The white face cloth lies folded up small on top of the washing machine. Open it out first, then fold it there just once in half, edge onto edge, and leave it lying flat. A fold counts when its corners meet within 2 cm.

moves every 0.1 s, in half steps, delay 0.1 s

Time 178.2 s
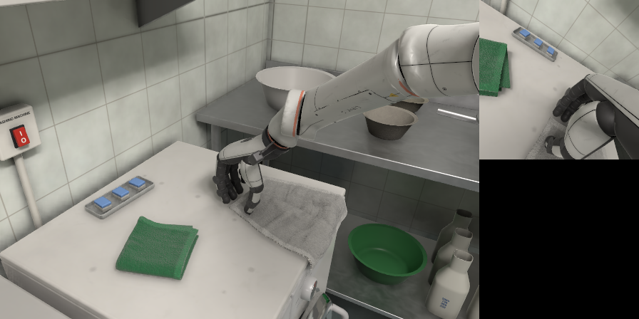C529 R503629434500600501426499568040t521535677i530597678m506597678r482597673l461601655e568515332

R504502494t500504500i500495500m500495500r500495500l500495500
R506502494t500505500i500495500m500495500r500495500l500495500
R506502494t500505500i500495500m500495500r500495500l500495500
R506502494t500505500i500495500m500495500r500495500l500495500
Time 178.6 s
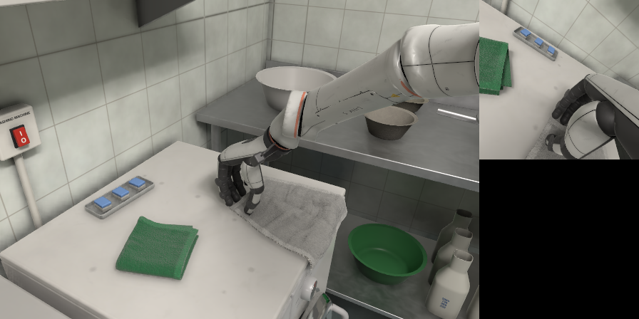C529 R504629433500600501427499568029t521540677i530591678m506590678r482591673l461595655e568514331

R506502494t500505500i500495500m500495500r500495500l500495500
Rt500505500i500494500m500495500r500495500l500495500
R504502496t500505500i500494500m500495500r500495500l500495500
R506502494t500506500i500494500m500495500r500494500l500495500
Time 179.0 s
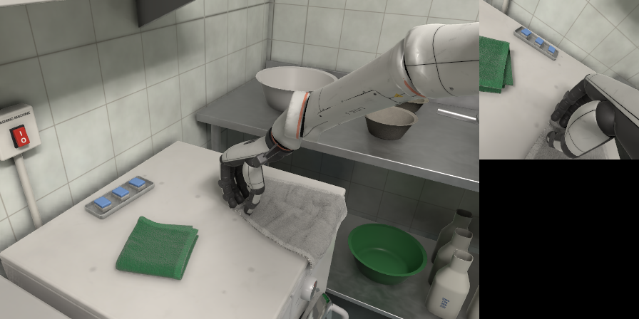C529 R504629433500600501427499568016t521546677i530583678m506583678r482584673l461588655e569514331

R506502494t500506500i500494500m500495500r500494500l500495500
R504502494t500506500i500494500m500495500r500494500l500494500
R506502494t500506500i500494500m500495500r500494500l500494500
Rt500507500i500493500m500495500r500494500l500494500
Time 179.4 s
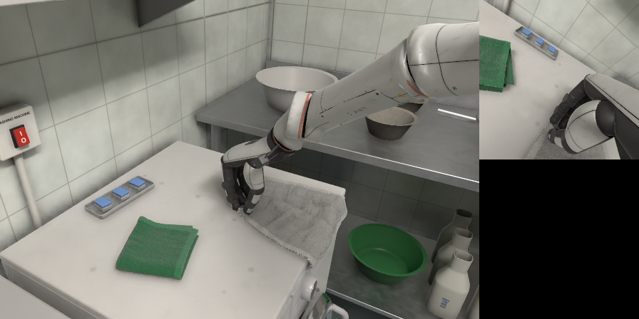C529 R505629432499600501427499568005t521551677i530577679m506578678r482577673l461582655e569514330

R504502496t500507499i500493499m500495500r500494500l500494500
R504502496t500503499m500494500l500494500
Rt500505498m500499499
Rt502518494i498489496m500496497
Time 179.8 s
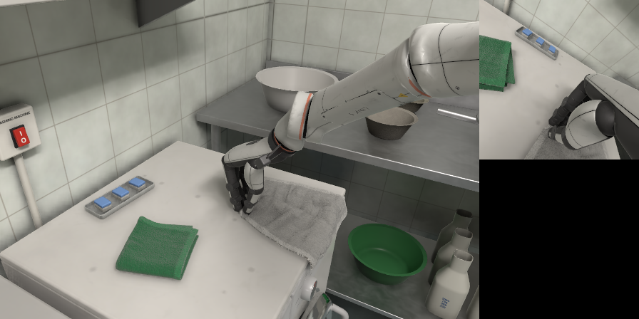C529 R505628432499600501427499568000t521553678i531574679m506573679r482571673l460574655e569513329

Rt503531489i498483493m501494496
Rt505540483i497478490m501491495
hold
hold
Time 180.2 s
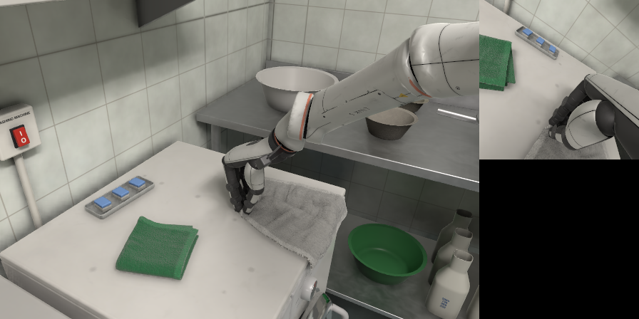C529 R506629431499600501427499568000t519556677i525575679m506573677r482571673l460573655e569513329

Rt507537484i504476491
Rm501492496
R502498498
R500494498
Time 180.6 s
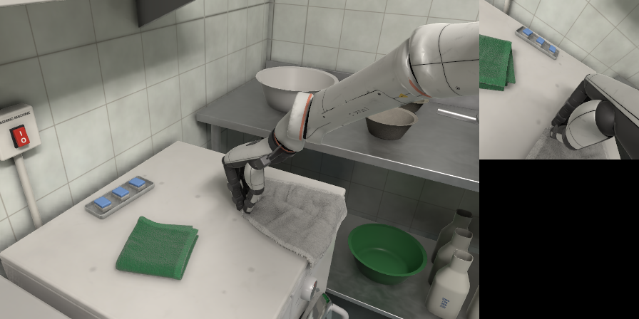C529 R505629431499600501427499568000t518555677i523574679m505572677r482571673l460573655e569513329

R496484496500498500500
R490472496500496500500
R484466496500496500500
R478466494498494498500
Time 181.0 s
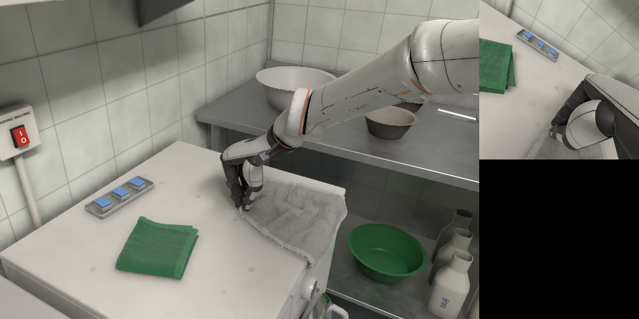C529 R504625431499600501425499567000t519555677i524574679m506572677r482570673l460573655e569513328

R470470494498494498500
R464476494500494500500
R460480492500492500500
R458480492498492500500
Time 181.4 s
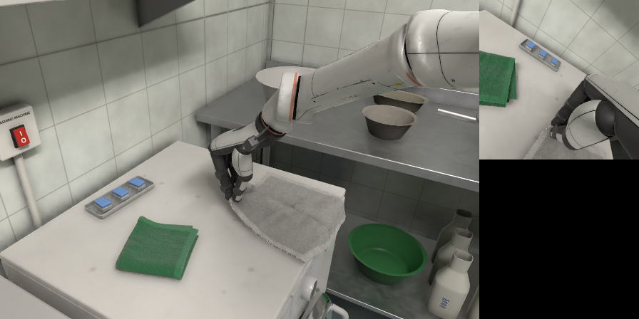C529 R495619430501600500422501562000t519555677i524574679m506572677r482570673l460573655e567513328

R466484494498494500500
R478490496
R490494496
R498496498
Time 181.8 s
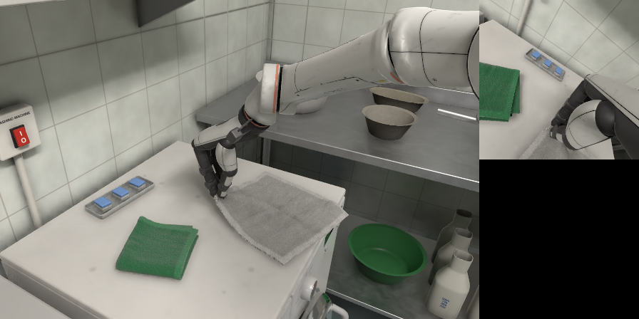C529 R489617429501600499420502560000t519555677i524574679m506572677r482570673l460573655e565514329

hold
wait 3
R500500500
R494502502500502500500
R486506506500506500500
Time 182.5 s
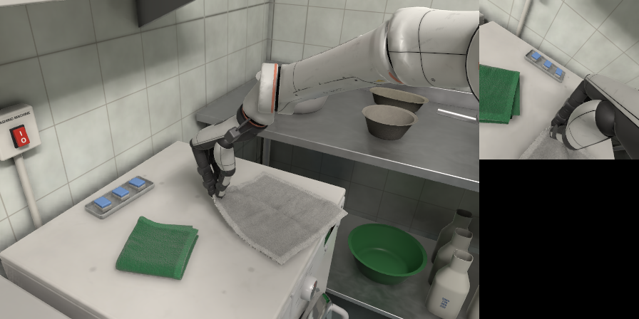C529 R488617430501600499421502561000t519555677i524574679m506572677r482570673l460573655e564515330

R478508510502508500500
R474510512502510500500
R472512512500510500500
R474514512500510500500
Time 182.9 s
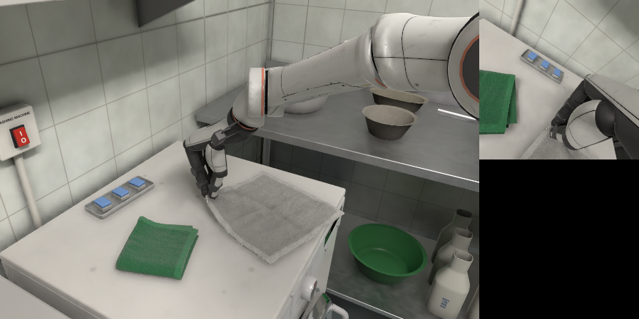C529 R484619432501600499424502565000t519555677i524574679m506572677r482570673l460573655e561517333

R478516510500510500500
R484516508500510500500
R488518506500508500500
R490512504500506500500
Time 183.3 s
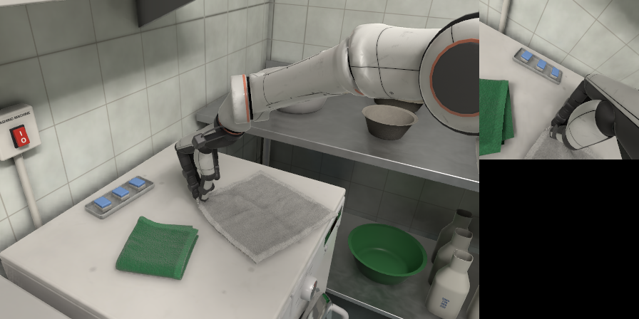C529 R479624434502600497430503571000t519555677i524574679m506572677r482570673l460573655e557520335

R496506502
R500500500502502500500
hold
hold
